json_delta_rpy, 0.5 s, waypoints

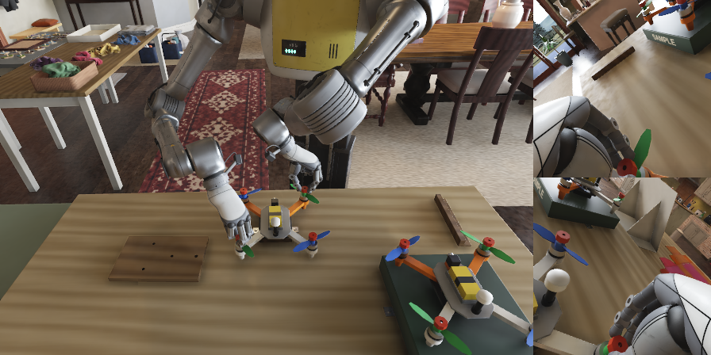R 458 -83 905, 0 0 -100, 57 82 0, 13, tips 16 35 134, 26 65 135, 6 65 135, -11 46 60. L 203 20 905, 0 0 -100, 34 -94 0, 15, tips 16 -35 133, 26 -65 135, 7 -66 135, -11 -46 60. Base. Camera 976 221 1532, -74 -31 -59, -37 93 -3

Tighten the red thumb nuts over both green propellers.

{"right": {"position": {"x": 0.4, "y": -0.3, "z": 0.2}, "rotation": {"roll": 0.0, "pitch": 0.0, "yaw": 0.7}, "grip": 0.19, "thumb": {"thumb_x": -0.8, "thumb_y": -3.8, "thumb_z": 0.2}, "index": {"index_x": 0.2, "index_y": 3.9, "index_z": 0.3}, "middle": {"middle_x": 0.0, "middle_y": 4.0, "middle_z": 0.3}, "ring": {"ring_x": 0.0, "ring_y": -0.5, "ring_z": 0.2}}, "left": {"position": {"x": 0.2, "y": 0.2, "z": -0.2}, "rotation": {"roll": 0.0, "pitch": 0.0, "yaw": 1.2}, "grip": 0.19, "thumb": {"thumb_x": -0.3, "thumb_y": 3.4, "thumb_z": 0.1}, "index": {"index_x": 0.3, "index_y": -3.7, "index_z": 0.1}, "middle": {"middle_x": 0.0, "middle_y": -3.8, "middle_z": 0.3}, "ring": {"ring_x": 0.0, "ring_y": 0.1, "ring_z": 0.3}}}
